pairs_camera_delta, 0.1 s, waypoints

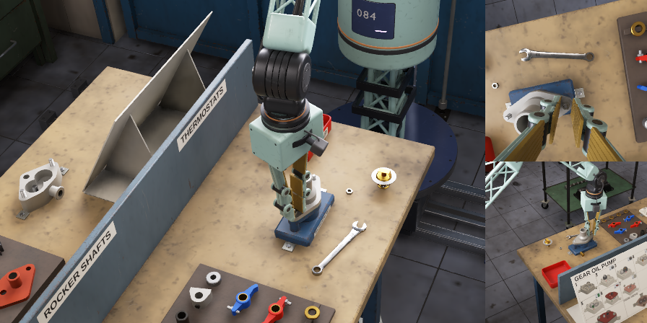R 102 88 1644, 10 71 70, -72 54 -45, 20. Camera 1296, -9 -72 -68

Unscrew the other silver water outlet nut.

position x=+0 y=+0 z=+0 rotation rx=+0.2 ry=+11.2 rz=+11.5 grip=-13
